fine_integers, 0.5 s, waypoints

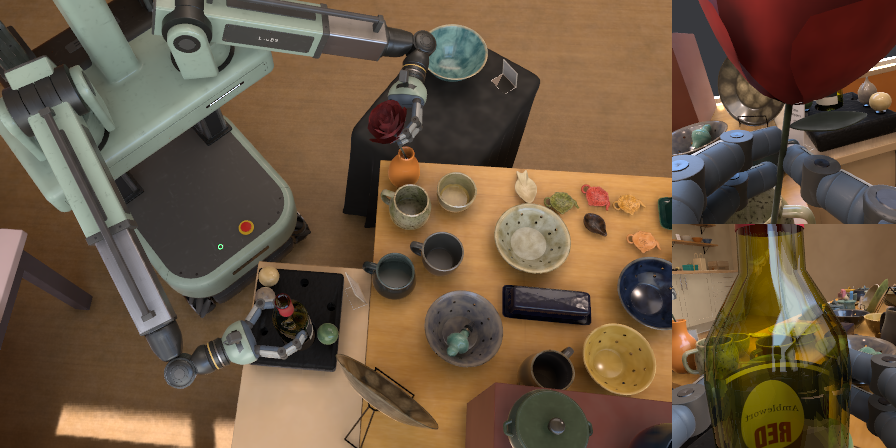R 654 -54 748, 26 97 0, 97 -26 1, 63, tips 0 -42 145, 12 38 146, -12 38 146. L 481 388 776, 57 -82 -8, -81 -54 -23, 0, tips 0 7 145, 12 -8 147, -12 -10 146. Camera 981 -137 1988, -32 22 -92, 64 77 -4
65355,-5435,74845,-13975,-10766,-14048,6307,0,-4217,14516,1152,3800,14634,-1151,3799,14625,48109,38777,77618,16598,-11330,17304,0,0,709,14500,1151,-770,14667,-1152,-963,14600

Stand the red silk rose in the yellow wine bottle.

65355,-5437,75045,-14043,-10703,-13974,4814,0,-412,13508,1152,337,13731,-1151,330,13719,47602,36597,88618,16567,-11315,17321,0,0,-472,13895,1151,337,14214,-1152,-145,14263
